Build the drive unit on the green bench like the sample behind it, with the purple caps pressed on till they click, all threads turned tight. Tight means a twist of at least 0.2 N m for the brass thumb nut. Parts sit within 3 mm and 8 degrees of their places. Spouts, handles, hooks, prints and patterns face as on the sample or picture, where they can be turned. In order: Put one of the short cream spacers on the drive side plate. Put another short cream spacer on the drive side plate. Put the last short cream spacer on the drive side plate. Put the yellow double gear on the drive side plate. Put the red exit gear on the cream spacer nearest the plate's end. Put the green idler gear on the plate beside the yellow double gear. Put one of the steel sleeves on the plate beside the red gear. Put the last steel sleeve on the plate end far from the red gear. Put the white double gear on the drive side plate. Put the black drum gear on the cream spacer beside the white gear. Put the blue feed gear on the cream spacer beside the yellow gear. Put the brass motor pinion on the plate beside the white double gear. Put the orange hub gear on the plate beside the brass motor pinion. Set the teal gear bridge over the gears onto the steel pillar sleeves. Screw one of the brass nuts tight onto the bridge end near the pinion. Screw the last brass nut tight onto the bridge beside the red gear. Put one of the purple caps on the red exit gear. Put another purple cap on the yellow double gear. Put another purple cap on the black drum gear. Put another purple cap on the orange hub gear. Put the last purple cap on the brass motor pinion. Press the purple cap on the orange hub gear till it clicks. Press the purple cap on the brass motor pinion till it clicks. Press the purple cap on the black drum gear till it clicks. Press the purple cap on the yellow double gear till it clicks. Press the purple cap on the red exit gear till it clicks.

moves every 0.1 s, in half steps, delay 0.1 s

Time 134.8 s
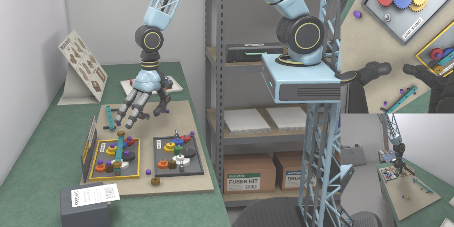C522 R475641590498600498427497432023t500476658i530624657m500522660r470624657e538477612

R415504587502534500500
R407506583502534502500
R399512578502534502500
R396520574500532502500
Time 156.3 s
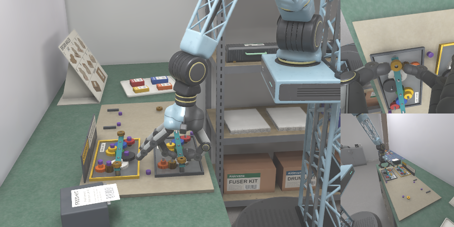C522 R503648520491600500400491499025t500474658i530621661m500523660r470620661e564484555

R498500502498398498500r500502498
R502500502498400498500i500501499
R500500502498400498500i500501499r500501499
R500500500498398498500
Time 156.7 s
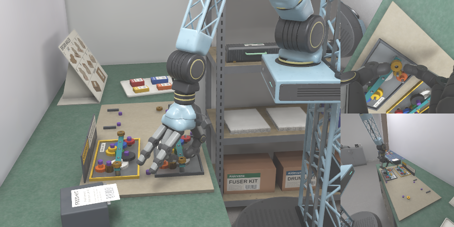C522 R503648520493600494429491430026t500474658i530624658m500523660r470624658e552482568

R500500500498398498500e445510555
R500500502500398498500
R500500500500398500500
R500500502498398500500
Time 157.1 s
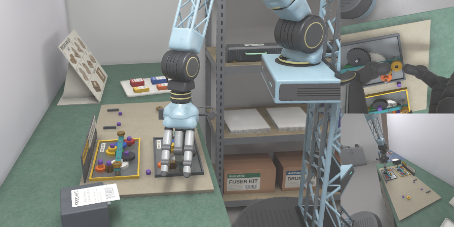C522 R503648520499600492497492400026t500474658i530624657m500523660r470624657e541484579

R500500502498396498500
R500500500500394498500
R500502500500394500500
R500500500498394500500
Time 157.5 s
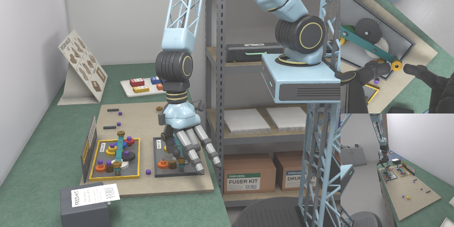C522 R503648520506600494567492427026t500474658i530624657m500523660r470624657e529489590

R500500502500394498500
R500500500500392500500
R500500498498392500500
R502500500500394500500
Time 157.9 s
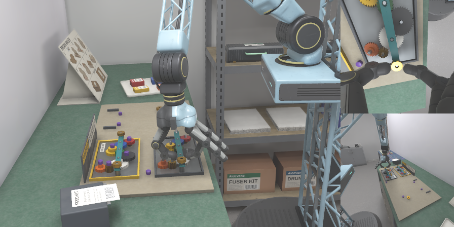C522 R503648520509600500600491497026t500474658i530624657m500523660r470624657e520496598

R500502502500394500500
R500502500500404500500
R500500500500424500500
R500498500500448500500
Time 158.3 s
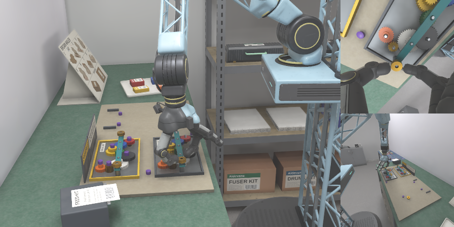C522 R503648520507600506574491567026t500474658i530624657m500523660r470624657e513503602

R500500500500476500500
hold
R502500500
hold
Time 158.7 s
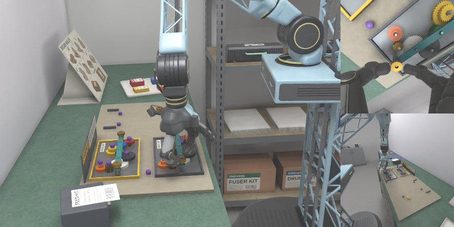C522 R503648521505600507556491582026t500474658i530624657m500523660r470624657e511505603

hold
R500500500500504500500t500502500m500498500
R500500500500508500500t500505500m500495500
R500500500500512500500t500505500m500495500
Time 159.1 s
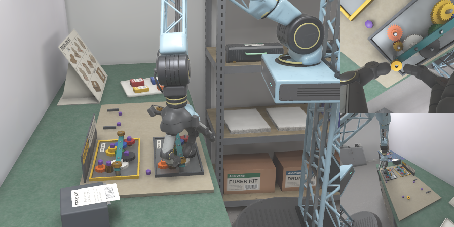C522 R503648521505600507557491582025t500475658i530625657m500523660r470624657e511505603

R500500502500516500500t500504500m500495500
R500500502500530500500t500499500m500495500
R500500502500550500500t500500499i500499501m500497498r500499501
R500500502500576500500t500502498i500493506m500496497r500494505
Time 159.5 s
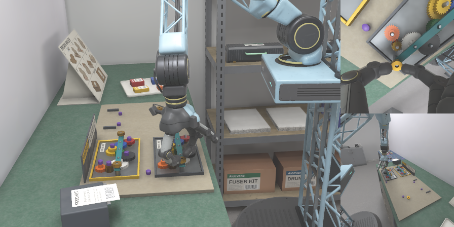C522 R503648520506600507568491573018t500477658i530625657m500518661r470624657e512504603

R500502500500596500500r500493506
R500500500500604500500t500503499i500492506m500495498r500492506
R500500500500606500500i500492506r500492506
R500500500500606500500i500492506r500492506
